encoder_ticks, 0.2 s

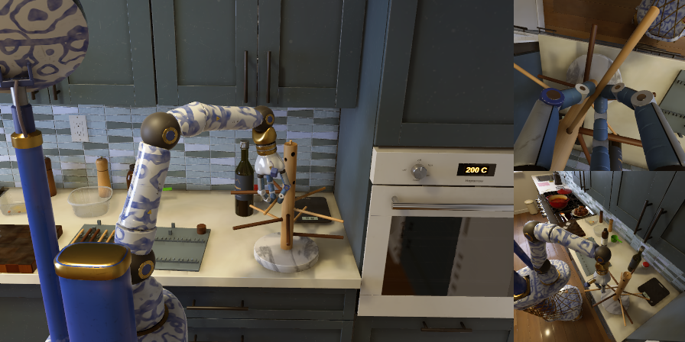R joints 35 13 -11 88 -7 74 -116, 360 -349 263, -5 -18 -98, 30 93 -19, 6, tips 0 -14 147, 7 6 145, -7 6 145. Torso joints 576. Base. Camera -969 -372 906, 92 5 -38, 6 -100 1
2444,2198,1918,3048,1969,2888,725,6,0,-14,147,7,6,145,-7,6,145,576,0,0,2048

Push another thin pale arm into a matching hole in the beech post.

2443,2200,1919,3049,1975,2873,734,0,0,-4,142,0,0,140,0,0,140,576,0,0,2048
